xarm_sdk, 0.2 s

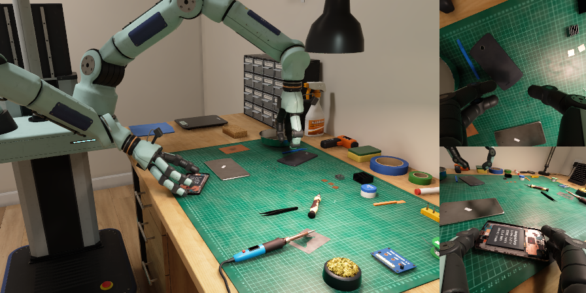R 455 398 776, 44 75 -50, 88 -47 7, 131, tips 0 -79 177, 15 67 181, -15 82 178. L 440 753 825, -2 0 -100, 97 -26 -2, 55, tips 0 39 164, 15 -38 165, -15 -38 165. Camera 1440 103 1214, -88 35 -32, 38 92 -2
right.set_servo_cartesian([455.2, 398.0, 775.9, 172.3, -59.8, 68.7])
right.set_gripper_position(729)
right.move_thumb(0.0, -78.7, 177.5)
right.move_index(15.2, 67.2, 180.9)
right.move_middle(-15.2, 81.6, 177.9)
left.set_servo_cartesian([440.5, 752.9, 825.5, -179.0, 0.3, 75.1])
left.set_gripper_position(308)
left.move_thumb(0.0, 39.2, 164.4)
left.move_index(15.2, -38.4, 165.2)
left.move_middle(-15.2, -38.5, 165.3)

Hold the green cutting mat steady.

right.set_servo_cartesian([456.2, 397.6, 773.6, 171.3, -59.8, 69.1])
right.set_gripper_position(725)
right.move_thumb(0.0, -78.3, 178.0)
right.move_index(15.2, 68.6, 181.0)
right.move_middle(-15.2, 80.6, 178.1)
left.set_servo_cartesian([435.6, 762.4, 828.3, -179.0, 0.3, 82.1])
left.set_gripper_position(361)
left.move_thumb(0.0, 44.0, 172.2)
left.move_index(15.2, -43.6, 174.1)
left.move_middle(-15.2, -43.2, 173.7)
